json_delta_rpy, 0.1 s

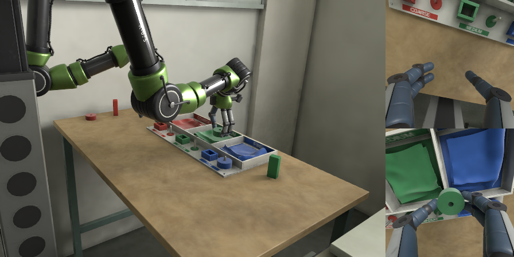R 549 -63 89, 0 -1 -100, -9 -100 1, 42, tips 0 -29 145, 12 29 147, -12 30 147. L 340 82 137, 0 -1 -100, 17 -98 1, 59, tips 0 39 146, 12 -38 147, -12 -37 146. Base. Camera -203 -893 513, 56 75 -35, 81 -59 4

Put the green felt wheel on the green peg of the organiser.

{"right": {"position": {"x": -15.2, "y": 12.0, "z": 1.0}, "rotation": {"roll": 0.0, "pitch": 0.1, "yaw": 1.2}, "grip": 0.21}}
